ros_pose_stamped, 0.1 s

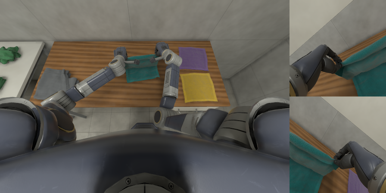R 640 -85 1033, 41 15 -90, 88 18 44, 0, tips 15 38 125, 21 52 126, 4 52 125, -12 47 121, -28 49 109. L 605 134 1033, 44 -2 -90, -90 -11 -43, 0, tips 16 -36 124, 21 -51 126, 8 -50 126, -13 -47 121, -28 -49 110. Base. Head 0 69. Camera 90 1 1600, 36 0 -93, 0 -100 0
right_pose: {position: {x: 0.6399, y: -0.0851, z: 1.0330}, orientation: {x: 0.613, y: 0.758, z: 0.193, w: 0.117}}
right_gripper: {position: 0.0000}
right_thumb: {thumb_x: 0.0149, thumb_y: 0.0384, thumb_z: 0.1245}
right_index: {index_x: 0.0209, index_y: 0.0523, index_z: 0.1262}
right_middle: {middle_x: 0.0042, middle_y: 0.0516, middle_z: 0.1252}
right_ring: {ring_x: -0.0123, ring_y: 0.0468, ring_z: 0.1215}
right_little: {little_x: -0.0278, little_y: 0.0488, little_z: 0.1093}
left_pose: {position: {x: 0.6052, y: 0.1336, z: 1.0328}, orientation: {x: -0.724, y: 0.652, z: -0.172, w: 0.144}}
left_gripper: {position: 0.0000}
left_thumb: {thumb_x: 0.0155, thumb_y: -0.0356, thumb_z: 0.1244}
left_index: {index_x: 0.0215, index_y: -0.0514, index_z: 0.1260}
left_middle: {middle_x: 0.0078, middle_y: -0.0498, middle_z: 0.1261}
left_ring: {ring_x: -0.0127, ring_y: -0.0469, ring_z: 0.1213}
left_little: {little_x: -0.0276, little_y: -0.0493, little_z: 0.1096}
base: {forward: 0.0000, left: 0.0000, turn_left: 0.000}
head: {pan: -0.001, tilt: 1.201}

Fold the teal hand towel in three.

right_pose: {position: {x: 0.6217, y: -0.0878, z: 1.0152}, orientation: {x: 0.614, y: 0.759, z: 0.186, w: 0.109}}
right_thumb: {thumb_x: 0.0193, thumb_y: 0.0719, thumb_z: 0.1074}
right_index: {index_x: 0.0185, index_y: 0.0317, index_z: 0.1168}
right_middle: {middle_x: 0.0047, middle_y: 0.0430, middle_z: 0.1203}
right_ring: {ring_x: -0.0123, ring_y: 0.0467, ring_z: 0.1213}
right_little: {little_x: -0.0278, little_y: 0.0495, little_z: 0.1092}
left_pose: {position: {x: 0.5874, y: 0.1308, z: 1.0146}, orientation: {x: -0.726, y: 0.653, z: -0.165, w: 0.134}}
left_thumb: {thumb_x: 0.0193, thumb_y: -0.0697, thumb_z: 0.1084}
left_index: {index_x: 0.0188, index_y: -0.0295, index_z: 0.1156}
left_middle: {middle_x: 0.0053, middle_y: -0.0393, middle_z: 0.1205}
left_ring: {ring_x: -0.0126, ring_y: -0.0476, ring_z: 0.1212}
left_little: {little_x: -0.0275, little_y: -0.0492, little_z: 0.1096}
base: {forward: 0.0001, left: 0.0002, turn_left: 0.000}
head: {pan: 0.000, tilt: 1.199}
